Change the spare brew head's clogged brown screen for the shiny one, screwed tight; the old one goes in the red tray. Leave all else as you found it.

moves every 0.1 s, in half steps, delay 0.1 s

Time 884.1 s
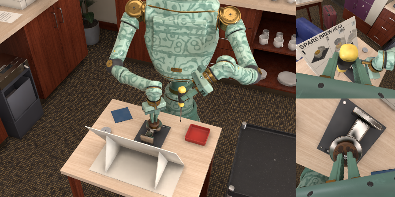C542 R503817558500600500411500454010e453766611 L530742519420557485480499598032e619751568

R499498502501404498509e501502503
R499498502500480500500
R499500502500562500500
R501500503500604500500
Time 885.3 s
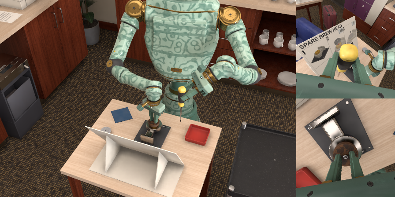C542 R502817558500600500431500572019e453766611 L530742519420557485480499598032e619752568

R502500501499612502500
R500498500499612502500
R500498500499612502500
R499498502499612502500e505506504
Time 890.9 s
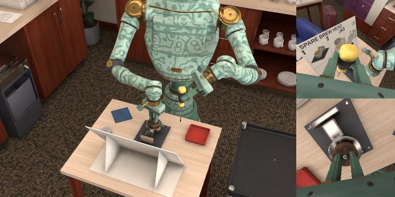C542 R502817559500600500431500572019e453767611 L530742519420557485480499598032e619751568

R500500500499612502500
R500498500499614502500
R500498500497612501500e502506505
R500500500497612501500
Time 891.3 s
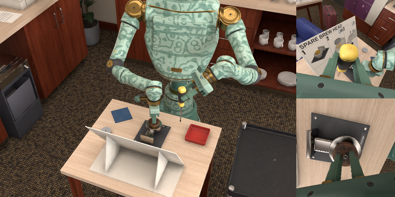C542 R503817558500600500507500600019e453767611 L530742519420557485480499598032e619751568

R499500502500614500500
R499498502500612500500
R499500502499612502500e503504503
R500500500499614502500
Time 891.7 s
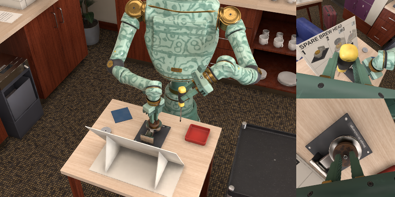C542 R502817558500600500579500562019e454767612 L530742519420557485480499598032e619751568

R502500501500614500500
R502498501500612500500
R499498502499612502500e505506504
R499498502499612502500
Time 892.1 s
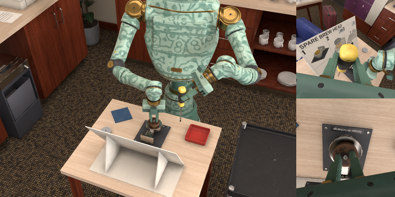C542 R503817558500600501598500483019e454768612 L530742519420557485480499598032e619751568

R501500503499612502500
R502500501497612501500
R500500500497596501490
R500498500500520500500
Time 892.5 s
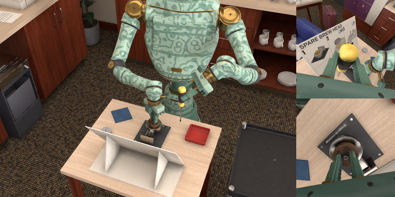C542 R503817558500600500554500416019e455769612 L530742519420557485480499598032e619751568

R500498500501438498500e502502501
R500498500501396498497
R500498500500388500500
R500498500500388500500
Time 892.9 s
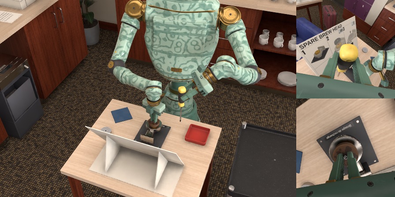C542 R502817558500600500585500447010e455769613 L530742520420557485480499598032e619751568

R500498500501386498500
R500498500501386498500e500500500
R500498500501388498500
R502498501500388500500
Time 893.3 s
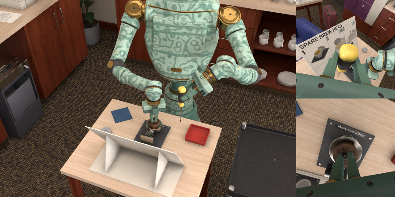C542 R502817558500600500596500527010e454768612 L530742520420557485480499598032e619751568

R502498501500386500500
R502498501501386498500
R502498501501388498500e500500500
R502498501501388498500
